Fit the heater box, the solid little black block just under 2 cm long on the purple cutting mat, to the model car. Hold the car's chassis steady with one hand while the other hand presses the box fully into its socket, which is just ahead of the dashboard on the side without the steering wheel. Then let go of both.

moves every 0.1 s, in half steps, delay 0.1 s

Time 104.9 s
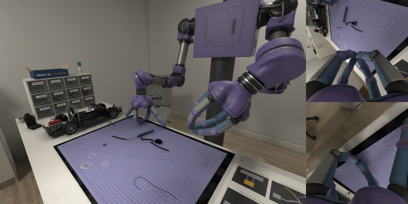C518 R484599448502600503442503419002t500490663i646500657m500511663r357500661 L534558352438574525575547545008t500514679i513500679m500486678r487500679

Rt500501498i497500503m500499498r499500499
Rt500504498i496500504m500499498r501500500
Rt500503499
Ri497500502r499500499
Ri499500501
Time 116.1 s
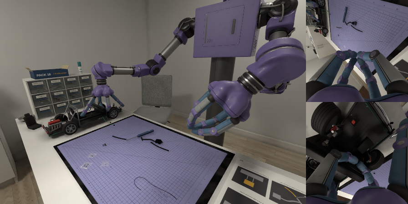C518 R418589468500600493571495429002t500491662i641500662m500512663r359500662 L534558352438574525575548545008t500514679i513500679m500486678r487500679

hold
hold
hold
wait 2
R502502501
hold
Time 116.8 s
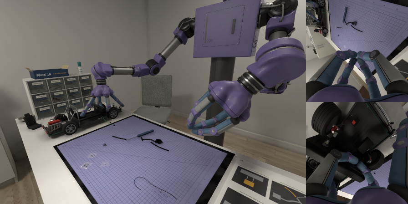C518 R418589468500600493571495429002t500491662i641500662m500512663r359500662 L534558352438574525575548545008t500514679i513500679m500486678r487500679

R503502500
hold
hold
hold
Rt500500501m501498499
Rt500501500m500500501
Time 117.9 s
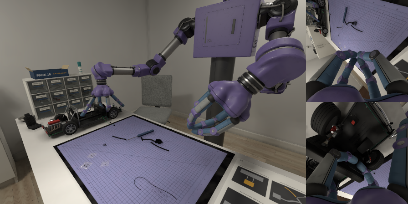C518 R418589468500600493571495429005t500489662i641500662m499513662r359500662 L534558352438574525575548545008t500514679i513500679m500486678r487500679

hold
Rm501502501
hold
Rt500498501m502502501
hold
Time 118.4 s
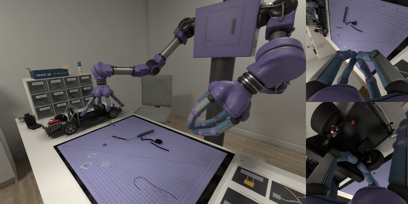C518 R418589468500600493571495429006t500489662i641500662m498514662r359500662 L534558352438574525575548545008t500514679i513500679m500486678r487500679

hold
R500498500
R502494501m502502501
R500490500
R500486500t500501500
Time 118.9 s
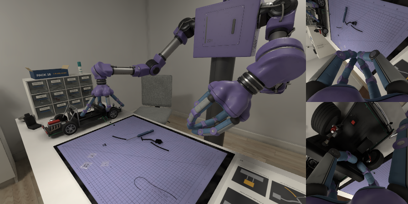C518 R418588468500600493571495429008t500487663i641500662m499515663r359500662 L534558352438574525575547545008t500514679i513500679m500486678r487500679

R500482500
R499482502t500499500i502500498m500499500r498500498
R500488500t500499500i503500497m499498500r497500497
R500492500i504500496r496500496
R500496500
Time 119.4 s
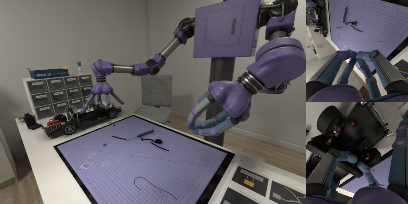C518 R418584468499600493571495429009t500487663i641500662m500515663r360500663 L534558352438574525575547545008t500514679i513500679m500486678r487500679

hold
Ri503500497r497500497
hold
Ri503500497r497500497
Ri503500497r497500497
Ri503500497
Rr495500496
Rt500494500i505500496m500506500
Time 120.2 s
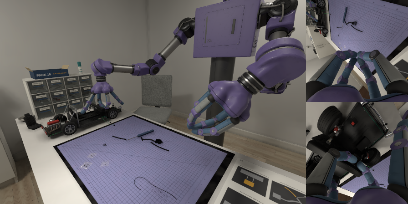C518 R418584468500600493571495429008t500487663i637500665m500514663r363500665 L534558352438574525575547545008t500514679i513500679m500486678r487500679

R500496500t500490500i506500495m500510500r495500496
R500490500r495500496
R502480501i505500496r496500496
R502470501i505500496
R500456503i505500496r496500496
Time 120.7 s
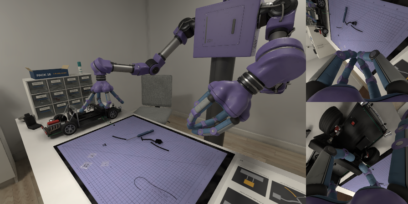C518 R419581468499600493571495429026t500477663i640500663m500523663r357500661 L534558352438574525575547545008t500514679i513500679m500486678r487500679

R499444502i503500497
R497438498498502499500
R496436495498504499500
R492442494497510500500
R489450492494516501500
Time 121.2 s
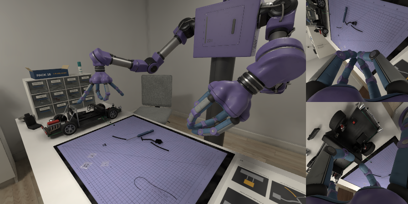C518 R418567468499600492570495428027t500477663i645500658m500523663r358500661 L534558352438574525575547545008t500514679i513500679m500486678r487500679

R487466491492524501500
R485476487490528503500
R485484487490532503500
R482488487489534502500
R482490487488534504500
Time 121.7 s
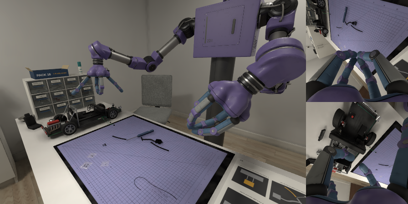C518 R415558465494599486552491415027t500477663i646500658m500523663r358500661 L534558352438574525575547545008t500514679i513500679m500486678r487500679

R484490488488534504500
R485490487489536505500
R485490487489534505500
R485490487488534504500
R482492487488534504500
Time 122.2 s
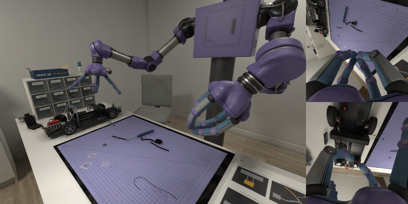C518 R410555461485597479522482404027t500477663i646500658m500523663r358500661 L534558352438574525575547545008t500514679i513500679m500486678r487500679

R482494484488534504500
R479498481488534504500
R476502478489534505500
R473508476489536505500
R470514474489536505500
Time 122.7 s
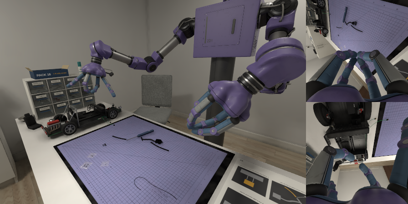C518 R404554456475593475491472404027t500477663i646500658m500523663r358500661 L534558352438574525575547545008t500514679i513500679m500486678r487500679

R466520471488534506500
R465520470488534506500
R466522468489534505500
R466522468489534505500
R468522470489532505500
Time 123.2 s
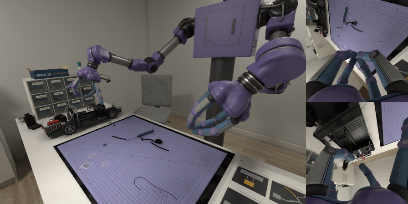C518 R394558449463590475462461416027t500477663i646500658m500523663r358500661 L534558352438574525576547545008t500514679i513500679m500486678r487500679

R470524474492526504500
R473526479495518504500
R477530484495512504500
R479532488
R481534489499502502500
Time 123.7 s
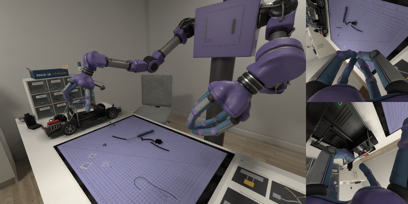C518 R386565442456587478446455429027t500477663i646500658m500523663r358500661 L534558352438574525576547545008t500514679i513500679m500486678r487500679

R484532491
R487528494
R491522496
R493514495
R497508498
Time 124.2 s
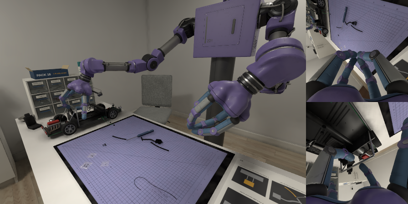C518 R382573440456587478446454430027t500477663i646500658m500523663r358500661 L534558352438574525575547545008t500514679i513500679m500486678r487500679

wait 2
R500500500
hold
Rt500505500m500495500r496500497
hold
Rt500505500m500495500
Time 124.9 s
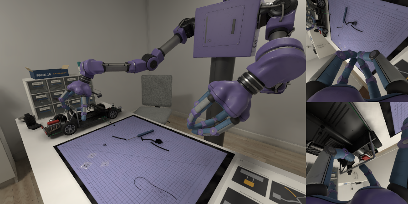C518 R382574440455587478446454430026t500478663i646500658m500523663r357500660 L534558352438574525575548545008t500514679i513500679m500486678r487500679

Rt500505500m500494499
Rt500505500m500494499
Rt500505500m500495500
Rt500505500m500495500
Rt500505500m500495500
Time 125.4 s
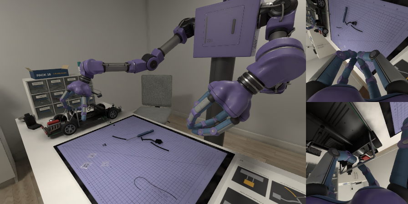C518 R382574440455587478446454430008t500486663i646500658m500514663r354500657 L534558352438574525575547545008t500514679i513500679m500486678r487500679

Rt500505500m500495500
Rt500505500m500495500
Rt500501499m500497498r501500501
Rt500506495i495500504m500489492r505500504
Rt500504497i492500506m500494495r507500506
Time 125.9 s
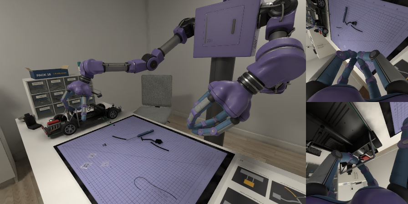C518 R382574440455587478446454430000t500492663i646500658m500509663r354500658 L534558352438574525575547545008t500514679i513500679m500486678r487500679

Rt500502499i492500506m500497498r508500506
Ri492500506r508500506
Rt500501499r508500506
Ri495500504m500497498r507500505
Ri496500503r504500503
